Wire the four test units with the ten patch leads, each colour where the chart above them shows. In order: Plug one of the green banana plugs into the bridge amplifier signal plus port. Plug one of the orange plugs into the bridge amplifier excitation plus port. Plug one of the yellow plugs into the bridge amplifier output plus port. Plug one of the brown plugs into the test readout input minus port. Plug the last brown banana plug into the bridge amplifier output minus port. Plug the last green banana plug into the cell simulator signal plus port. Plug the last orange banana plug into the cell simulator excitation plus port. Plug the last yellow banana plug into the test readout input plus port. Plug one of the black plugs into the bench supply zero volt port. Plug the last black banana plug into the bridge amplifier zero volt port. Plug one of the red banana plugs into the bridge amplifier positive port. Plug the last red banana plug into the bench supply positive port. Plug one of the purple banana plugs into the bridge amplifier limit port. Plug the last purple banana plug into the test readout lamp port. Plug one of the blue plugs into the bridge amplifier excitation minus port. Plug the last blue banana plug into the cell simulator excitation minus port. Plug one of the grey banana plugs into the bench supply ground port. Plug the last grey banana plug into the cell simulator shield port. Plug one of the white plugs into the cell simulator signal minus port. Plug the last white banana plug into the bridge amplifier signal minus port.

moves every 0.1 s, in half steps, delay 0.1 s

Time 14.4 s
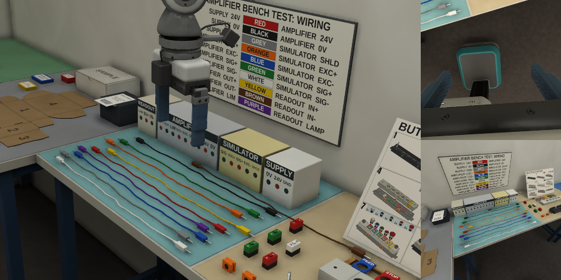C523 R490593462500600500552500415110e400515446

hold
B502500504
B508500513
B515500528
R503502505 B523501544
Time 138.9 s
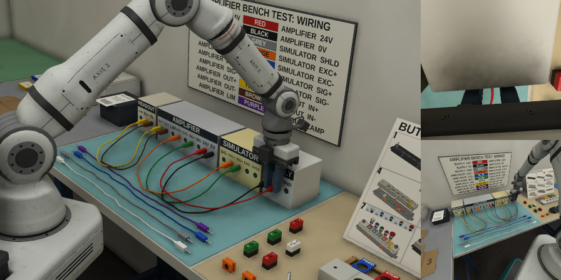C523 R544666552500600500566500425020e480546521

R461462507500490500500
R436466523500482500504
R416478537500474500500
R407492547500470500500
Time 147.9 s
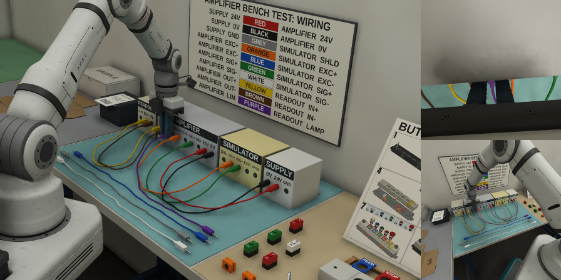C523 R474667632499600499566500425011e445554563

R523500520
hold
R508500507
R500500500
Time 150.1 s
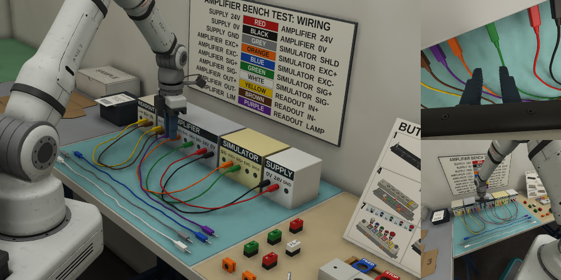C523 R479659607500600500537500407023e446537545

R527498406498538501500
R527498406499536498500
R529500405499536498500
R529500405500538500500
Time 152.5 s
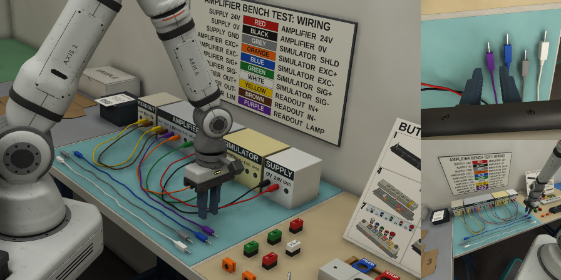C523 R505668519500600500425500434023e462528505

R503534501
R503538501502498499500
R500534500
R498526501
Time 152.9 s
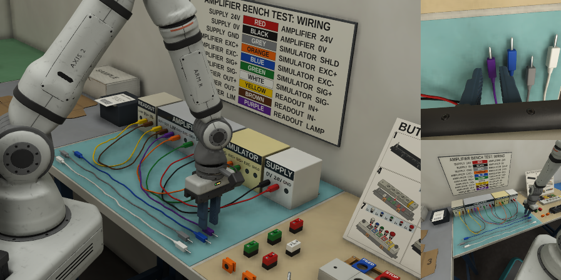C523 R505676519500600500426500433023e469532507

R500514500
R500504500
hold
R500500500500500500477
R500500500
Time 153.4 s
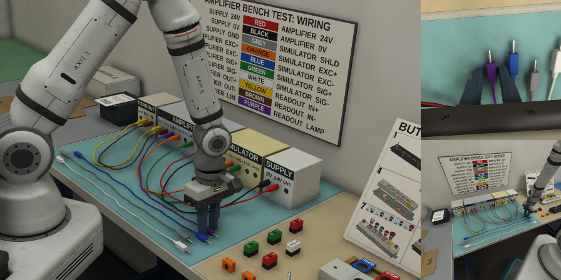C523 R505678519500600500426500433023e470533508

hold
hold
hold
hold
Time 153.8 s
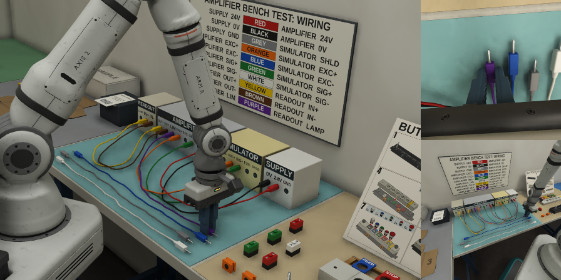C523 R505678519500600500426500433011e470533508

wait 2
R500484500
R500464500500498500500
R497440503500492500500
R494424511500484500500
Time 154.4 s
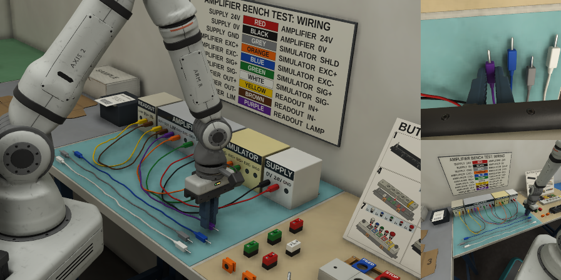C523 R505670520500600500428500431011e464529506

R478432539498478501500
R463452568498474501500
R456476586500472500500
R454490592501472502500
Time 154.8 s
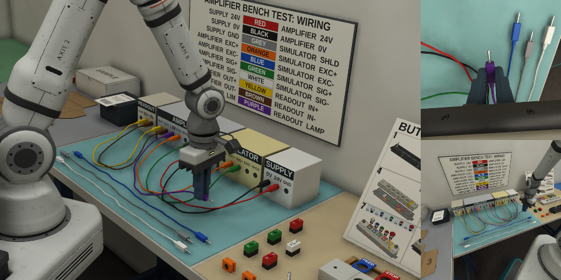C523 R498659533501600499442500418011e452523509

R452498592501472502500
R450502593503472501500
R450502593502472499500
R451500595500472500500
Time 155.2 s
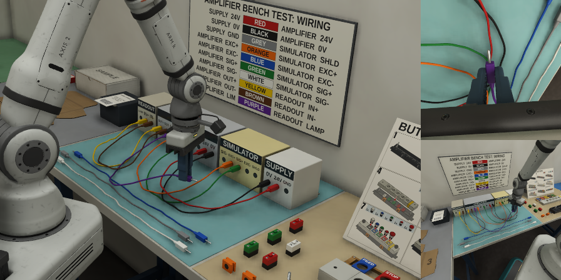C523 R488659553501600500461500408011e447524518

R451500595501470502500
R451502595503472501500
R452502592503472501500
R453500594501472502500
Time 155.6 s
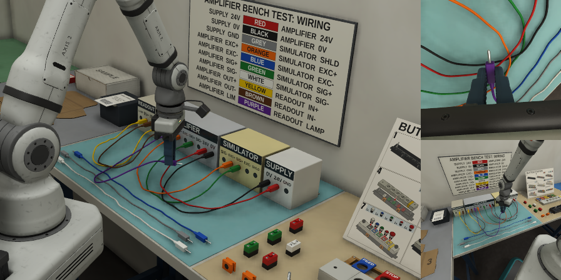C523 R477659574500600500482500402011e443526528

R451500595501472502500
R450500593500472500500
R450500593500472500500
R453500594503472501500
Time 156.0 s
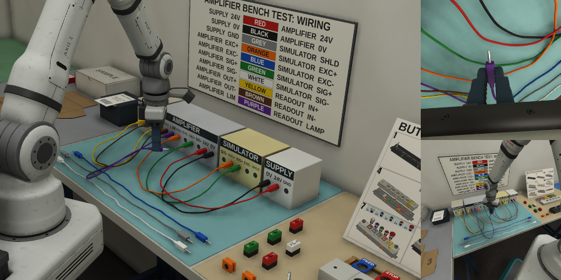C523 R468659592500600499500499400011e440529536

R452500592503472501500
R452500592500472500500
R450500593500472500500
R451500595501472502500
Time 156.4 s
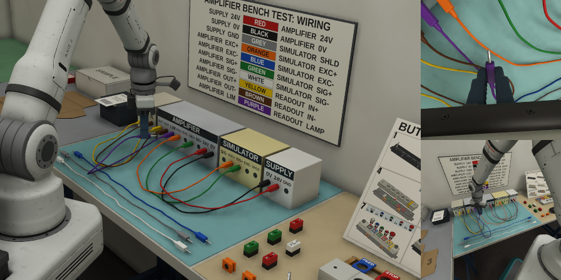C523 R457659615500600499524499403011e434537550

R452498592503472501500
R452500592502472499500
R450500593500472500500
R453500594501472502500
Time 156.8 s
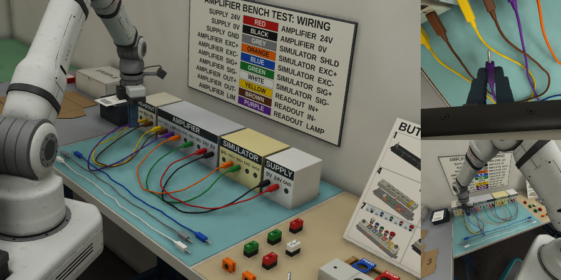C523 R446659636500600499544499410011e429547562

R458504592503474501500
R467512586502474499500
R488526574500476500500
R508534560500480500500
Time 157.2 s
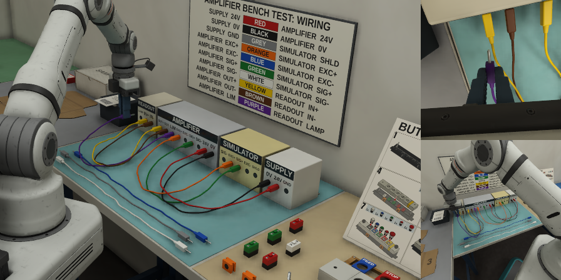C523 R440662654500600499561499421011e426561573

R518532538501488502500
R515522519
R508510507502498499500
hold
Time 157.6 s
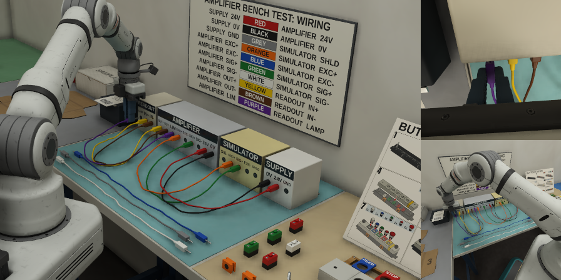C523 R443667660500600500566500425011e428569577

hold
hold
hold
R504500500
R508500503
